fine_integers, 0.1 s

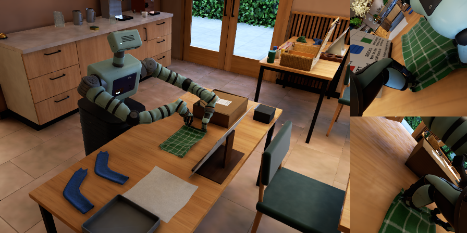R 484 214 17, 0 1 -100, 7 100 1, 0, tips 11 33 103, 18 39 104, 3 40 105. L 603 227 17, -1 0 -100, -40 92 1, 0, tips 13 -31 105, 17 -44 105, 3 -39 106. Base. Camera 1395 -1037 968, -55 67 -50, 77 64 2
48421,21354,1693,-1126,-31389,-90,0,1064,3278,10333,1813,3859,10432,317,4019,10491,60335,22736,1747,6406,-30713,-82,0,1320,-3147,10514,1749,-4445,10499,292,-3913,10559,0,0,0

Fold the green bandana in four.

48415,21062,2992,-1129,-31361,100,0,1694,6398,8528,1407,1676,9082,468,2841,9780,60326,22433,2932,6395,-30705,-31,0,1787,-6881,8339,1587,-2221,9245,517,-2613,9759,-7,10,-1
